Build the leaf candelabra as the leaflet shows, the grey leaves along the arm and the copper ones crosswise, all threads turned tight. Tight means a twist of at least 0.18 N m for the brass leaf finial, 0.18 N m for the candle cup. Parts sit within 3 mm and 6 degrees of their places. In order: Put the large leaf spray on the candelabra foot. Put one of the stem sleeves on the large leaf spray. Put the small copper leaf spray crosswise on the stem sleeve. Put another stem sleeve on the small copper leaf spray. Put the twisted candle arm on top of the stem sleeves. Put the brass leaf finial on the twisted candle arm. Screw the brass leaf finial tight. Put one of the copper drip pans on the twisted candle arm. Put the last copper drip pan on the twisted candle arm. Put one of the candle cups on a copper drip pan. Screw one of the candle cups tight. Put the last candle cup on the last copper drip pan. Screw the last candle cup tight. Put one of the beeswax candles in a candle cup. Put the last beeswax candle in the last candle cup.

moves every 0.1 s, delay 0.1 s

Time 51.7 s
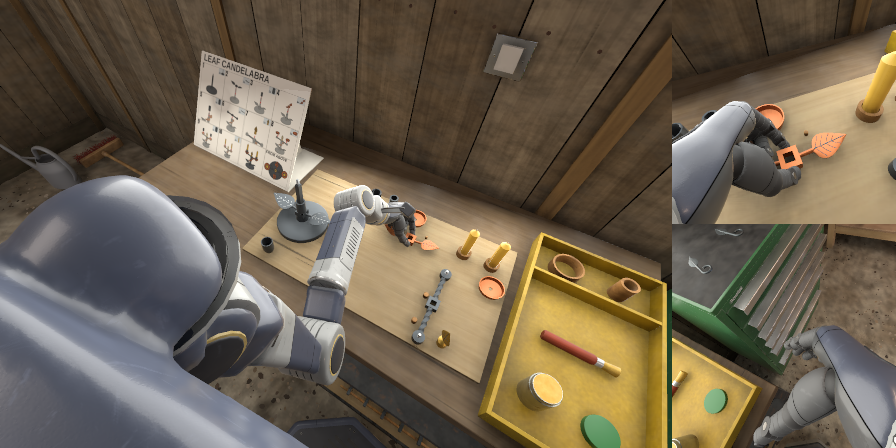C552 R620621213498572569588534467096t515488623i521606624m504606625r487607622l472604602e550634204 L549666371540588476449500414011t516472625i515435626m506456574r490460566l479461560e491629289 E541551

L500498499t501487496i502513496m500500497r500500497l501500497
L499490499t500492498i501507498m500500497r500500497l501499497
L498480500m500500497r500500497l501500497
L491471501500495500500m500500497r500500497l500500498e503499497
L481468503500489500500t501491498i501509498m500500497r500500497l500500498e500501493
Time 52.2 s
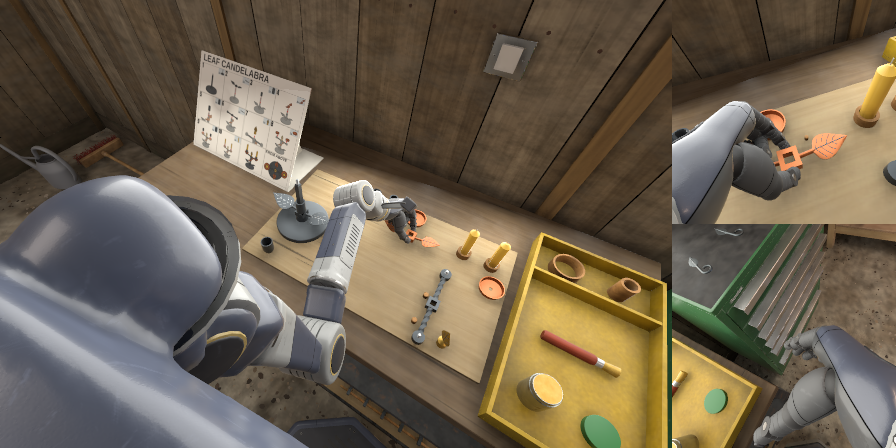C552 R620621212498572569588534467096t515488623i521606624m504606625r487607622l472604602e550634204 L549661371541588476450500414011t515472624i516436625m506456569r490460561l479460555e492629289 E541551

L474474503500485500500t501489497i501511497m500500497l500500498
L471481504500483500500t501487497i501513496m500500497r500499498l500499498
L470484505500482500500t501485496i502515495m500500497r500499498
L469485505500482500500t502483495i503517494l500499499
L470485505500482500500t502481494i503518494m500499498r499499499l500499499
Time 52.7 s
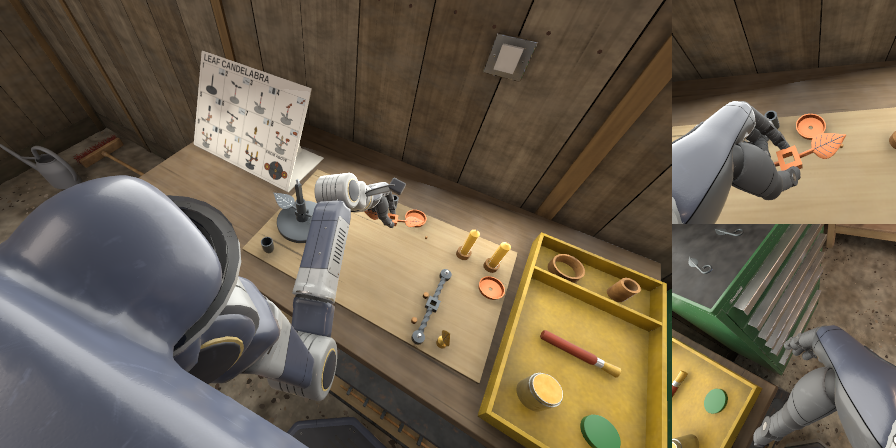C552 R620621212498572569588534467096t515488623i521606624m504606625r487607622l472604602e550634204 L534649375546588490479500402011t515472624i515436625m507456564r490459557l479460552e488631284 E541551

L470484505500482500500
L469484504500482500500r500499499l500499499
L470485504500482500500r500499499
L470485504500483500500
L470485504500483500500
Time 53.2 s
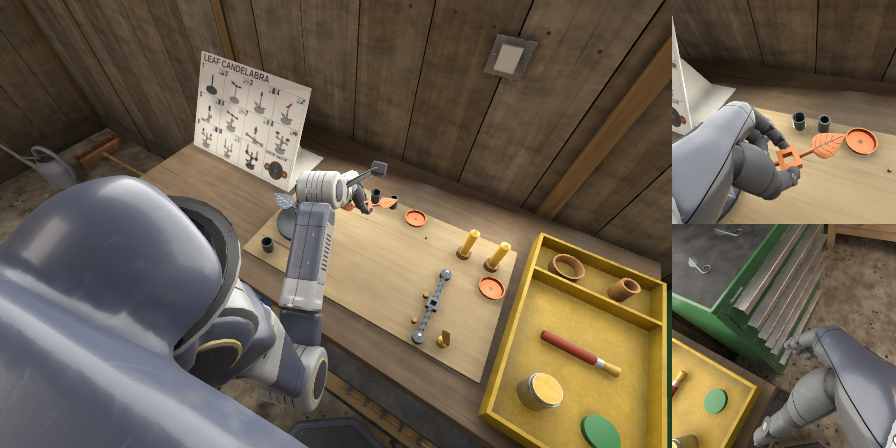C552 R620621213498572569588534467096t515488623i521606624m504606625r487607622l472604602e550634204 L518640378547588507514500401011t515471624i515436625m507455563r490458556l478458551e485632280 E541551

L470484505500482500500
L471484505500482500500
L471485504500482500500
L470484505500482500500
L470484505500482500500
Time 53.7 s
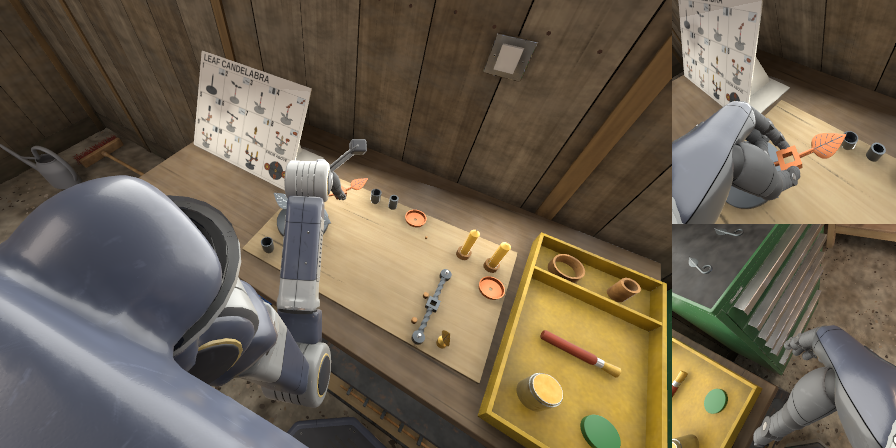C552 R620621213498572569588534467096t515488623i521606624m504606625r487607622l472604602e550634204 L501632381542588522547500411011t515471624i515436625m507455563r490458556l478458551e486632281 E541551

L471485504500482500500
L471485504500482500500
L471484505500482500500e519492515
L472485505499483500500
L475488504500484501500
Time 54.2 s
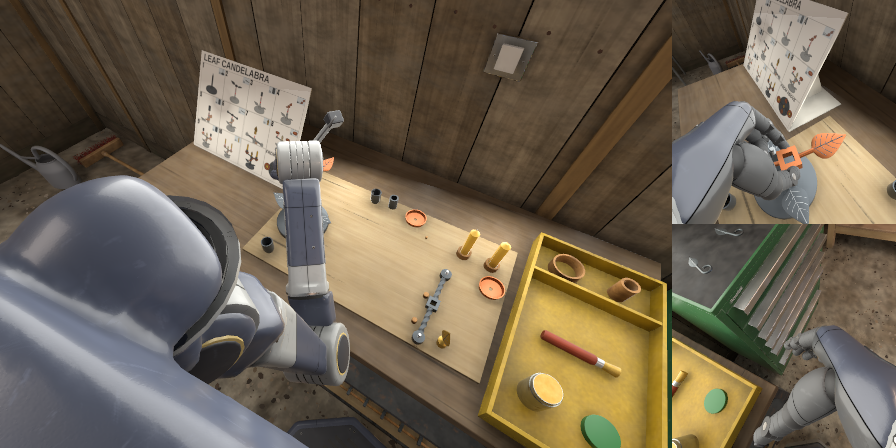C552 R620621213498572569588534467096t515488623i521606624m504606625r487607622l472604602e550634204 L485624385532588535574500433011t515471624i515436625m507455563r490458556l478458551e494629287 E541551

L482497503500489501500
L490507501500494500500
L495507500
hold
hold
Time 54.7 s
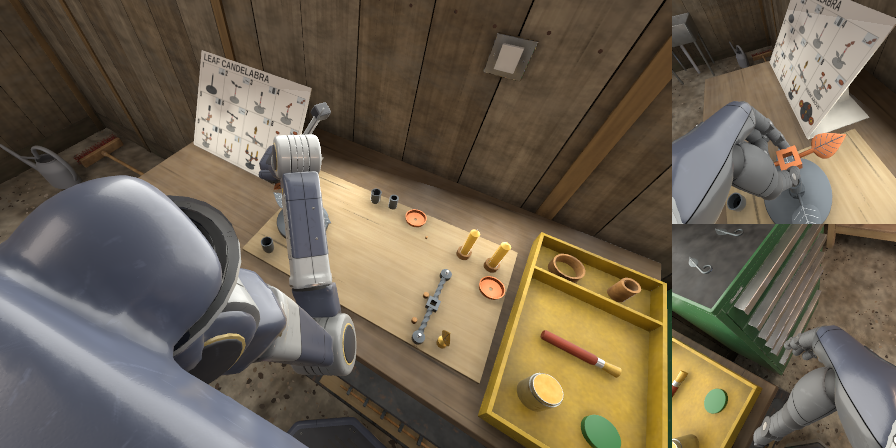C552 R620621213498572569588534467096t515488623i521606624m504606625r487607622l472604602e550634204 L478624386526588539583500444011t515471624i515436625m507455563r490458556l478458551e496627290 E541551

hold
hold
hold
L500499498
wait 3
L499504500
L499509500500499500500
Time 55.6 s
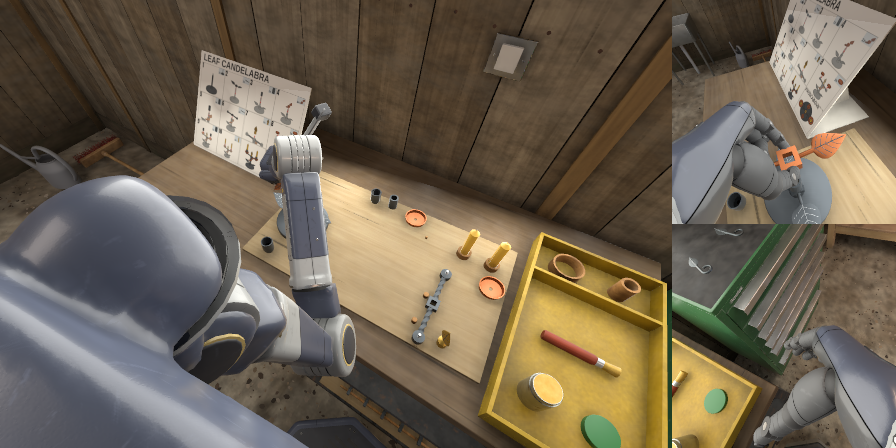C552 R620621213498572569588534467096t515488623i521606624m504606625r487607622l472604602e550634204 L478624386526588539583500444011t515471624i515436625m507455563r490458556l478458551e496627290 E541551

L499511500
L499511499
L499510499
L499511499
L500515499
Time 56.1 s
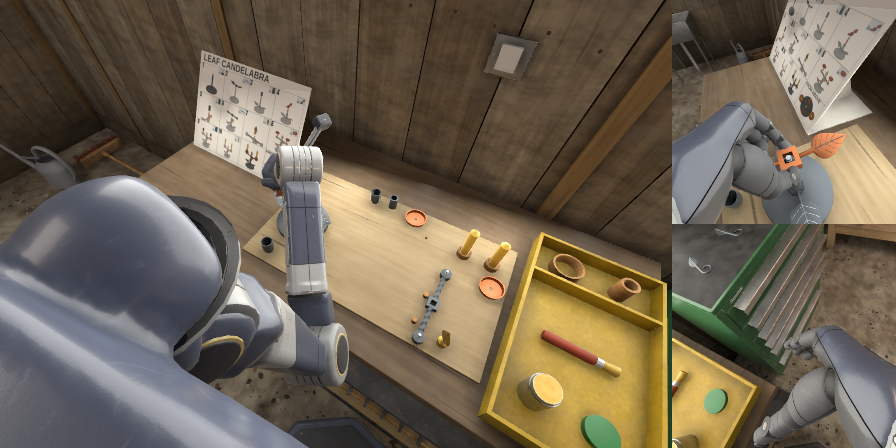C552 R620621213498572569588534467096t515488623i521606624m504606625r487607622l472604602e550634204 L478630386526588539584500445011t515471624i515436625m507455563r490458556l478458551e493629286 E541551

L499520499
L499523499
L499524499
L499519499
L500512499
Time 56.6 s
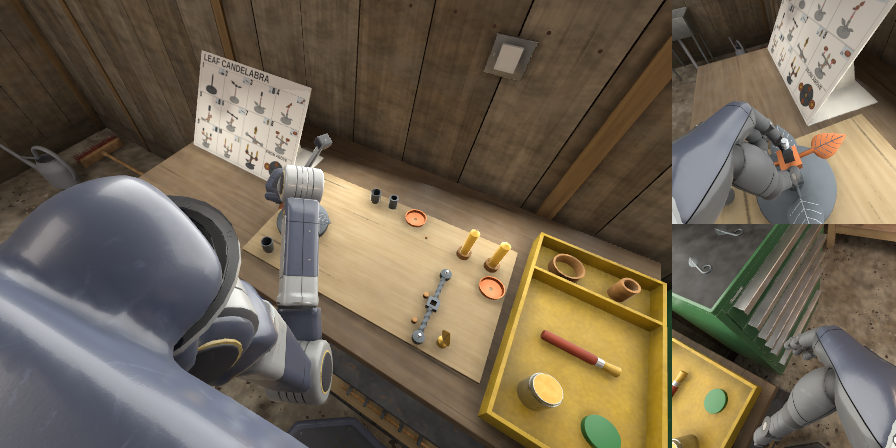C552 R620621213498572569588534467096t515488623i521606624m504606625r487607622l472604602e550634204 L478642386526588539584500445011t515471624i515436625m507455563r490458556l478458551e486632281 E541551

L500505499
hold
hold
L499500500t501486496i502514496r500499500
Lt501495499i501505499r500499500
Lt500501500i500499500r500501500
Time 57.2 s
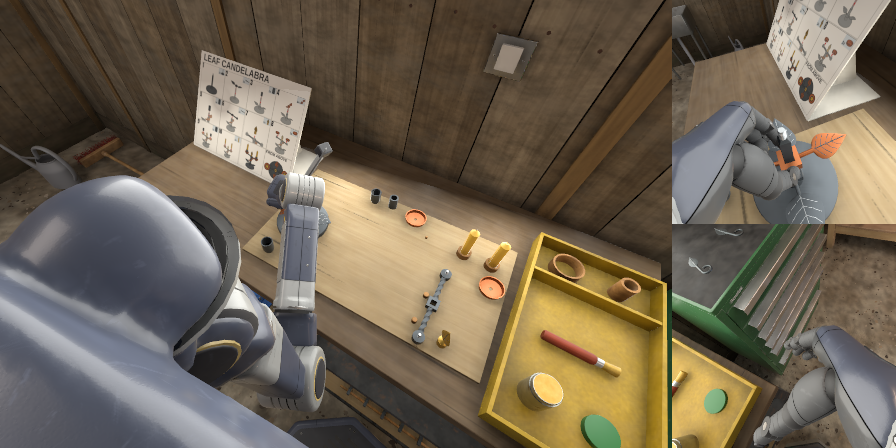C552 R620621213498572569588534467096t515488623i521606624m504606625r487607622l472604602e550634204 L478645387526588539583500445011t515472624i515436625m507455563r490458556l478458551e484632279 E541551

Lt500502500i500498500r500501500
Lt500503500i500497500
Lt500504500i500496500
Lt500509500i500490500m500501505r500500503l500502504
Lt500507500m500501506r500501503l500501503
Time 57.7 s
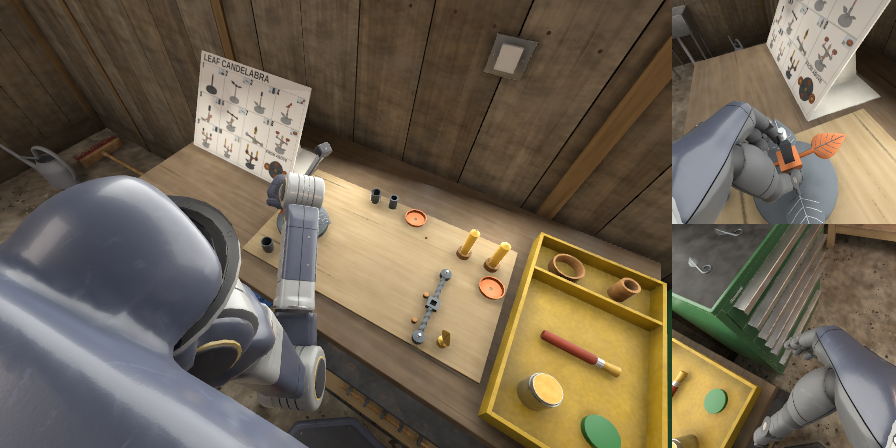C552 R620621213498572569588534467096t515488623i521606624m504606625r487607622l472604602e550634204 L478645387526588539584500445018t515476624i515431625m507455563r490458556l478458551e484632279 E541551

Lm500500506r500501507l501502505
Lm500500506r500501505
L499498498m500501505l500500502
L497491495r500500502l500500502
L495482491r500500502
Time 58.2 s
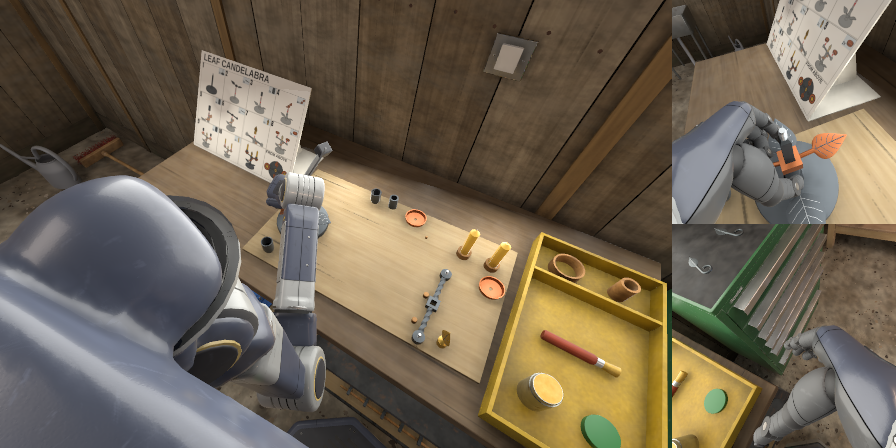C552 R620621213498572569588534467096t515488623i521606624m504606625r487607622l472604602e550634204 L478644386526588539584500445027t515482624i515424625m507457573r490460563l478460556e484632279 E541551

L498473483500502500500m500500501r500500502l501501503
L506468477499505500500r500500502l500500502
L522474479499509501500
L538484487499511501500
L545496500498511501500
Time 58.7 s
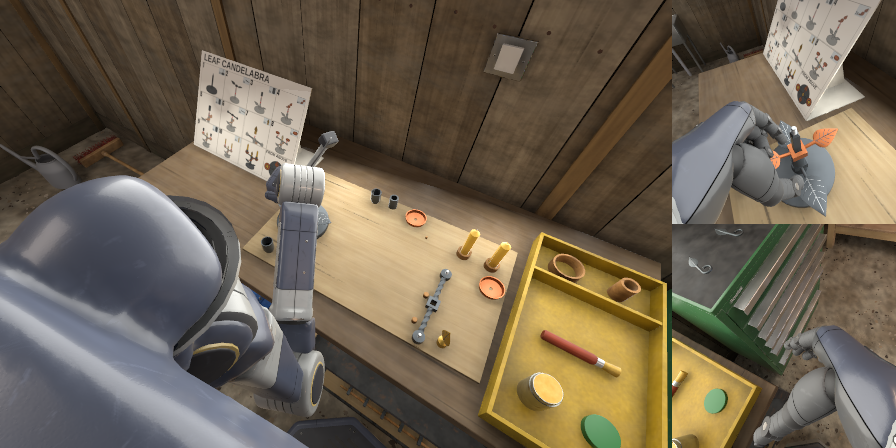C552 R620621213498572569588534467096t515488623i521606624m504606625r487607622l472604602e550634204 L484631377529589536578500437027t515482624i515424625m507457574r490460566l478461559e484633278 E541551

L548504512498511501500
L547510519499510501500
L545513521499510501500
L543513522500509501500e523490511
L543513522500509501500
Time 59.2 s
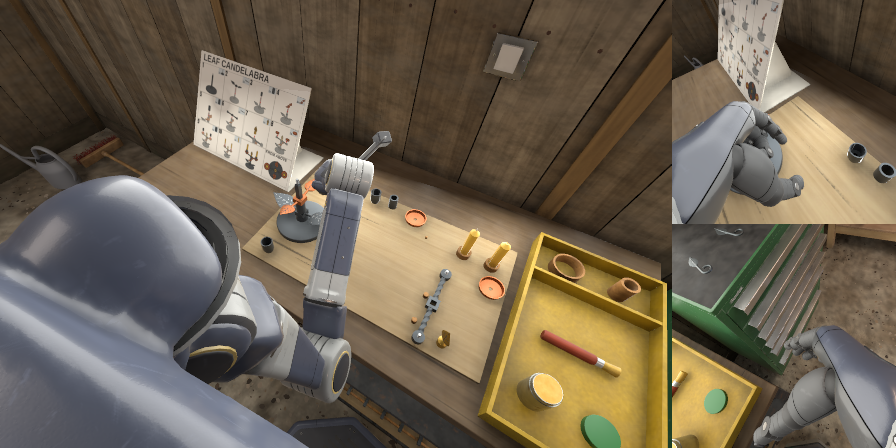C552 R620621213498572569588534467096t515488623i521606624m504606625r487607622l472604602e550634204 L510635385533590527564500423027t515482624i515424625m507457574r490460566l478461560e493630283 E541551

L544514522499509501500
L542515522499508500500
L538520520500507500500
L531524517501505500500
L520524511501503500500
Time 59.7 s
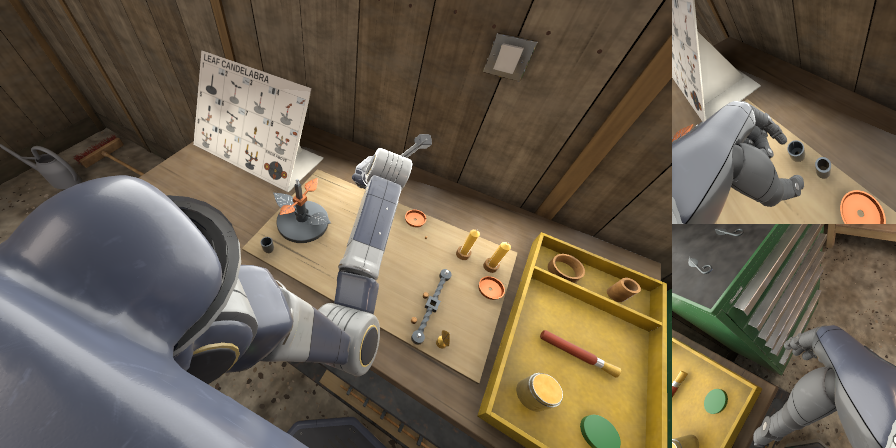C552 R620621212498572569588534467096t515488623i521606624m504606625r487607622l472604602e550634204 L533645396535591521551500414027t515482624i515424625m507457574r490460566l478461560e504623291 E541551

L509520505
L503511502
hold
hold
hold
hold
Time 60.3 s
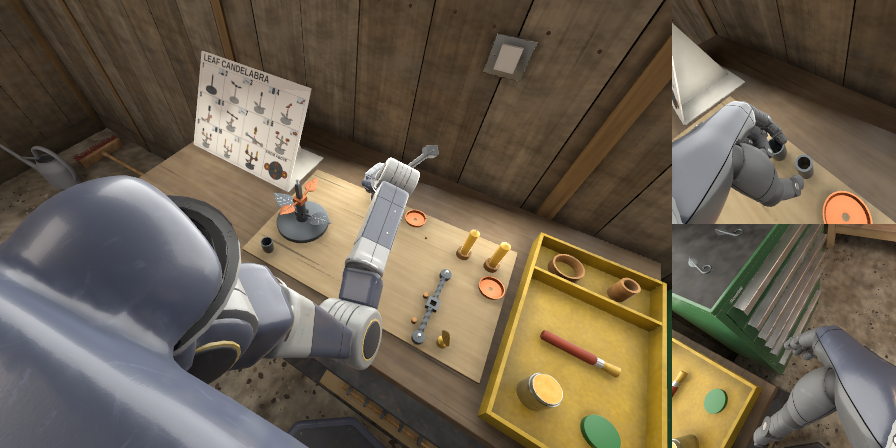C552 R620621212498572569588534467096t515488623i521606624m504606625r487607622l472604602e550634204 L538652399535591521550500413027t515482624i515424625m507457574r490460566l478461560e505622293 E541551

hold
L498500500
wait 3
L502507500
L505515502
L506518503
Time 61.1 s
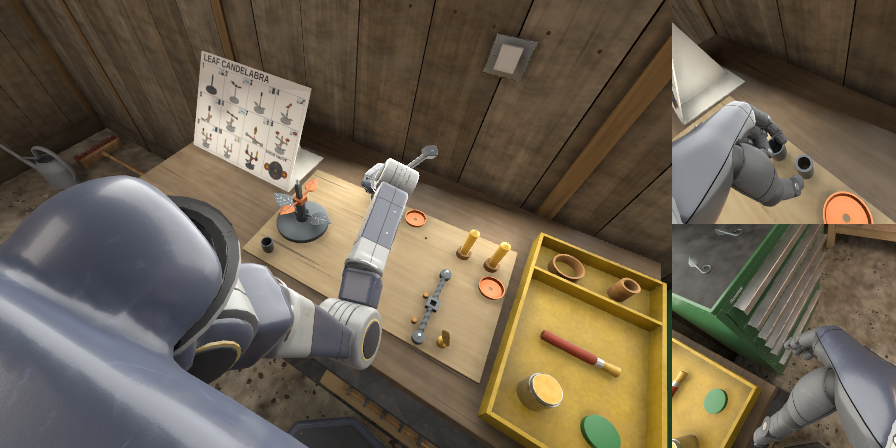C552 R620621212498572569588534467096t515488623i521606624m504606625r487607622l472604602e550634204 L538653399535591521550500413027t515482624i515424625m507457574r490460566l478461560e505622293 E541551

L506517504
L505514503
L503509501
L501504500
hold
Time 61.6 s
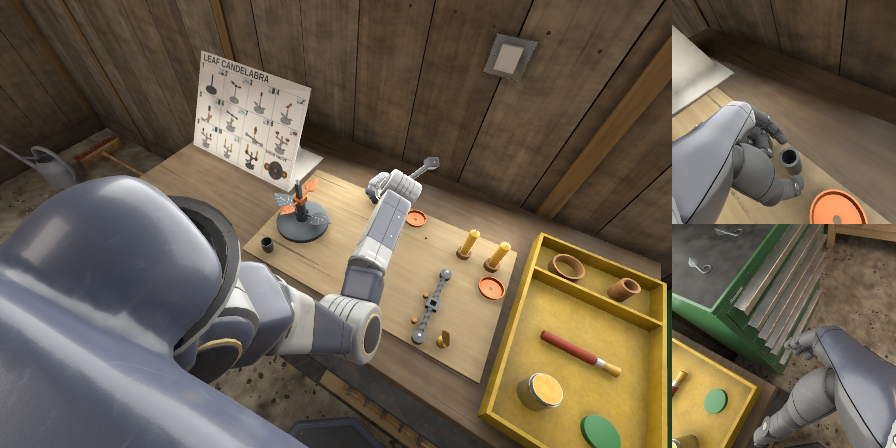C552 R620621212498572569588534467096t515488623i521606624m504606625r487607622l472604602e550634204 L541662401535591521550500413027t515482624i515424625m507457574r490460566l478461560e505622294 E541551

hold
L499500499t500496500i500504500
L499500499499500500500t500488500i500512500
Li500512500
Lt500490500i501513500
Lt500491500i501506500
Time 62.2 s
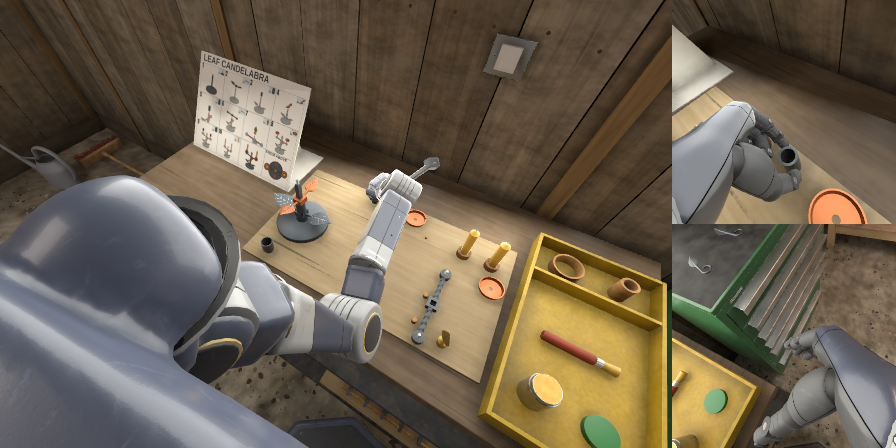C552 R620621212498572569588534467096t515488623i521606624m504606625r487607622l472604602e550634204 L542662401535592520550500413013t515473624i515433626m507457574r490460566l478461560e505622295 E541551

Lt500500499i500503499
Lt500496498i500507497m500500499r500500498l501500499
Lt501492497i502511496m500500497r500500497l501500497
L499498500t501489497
L499490500t501488497i501510497m500500497r500500497l501500497
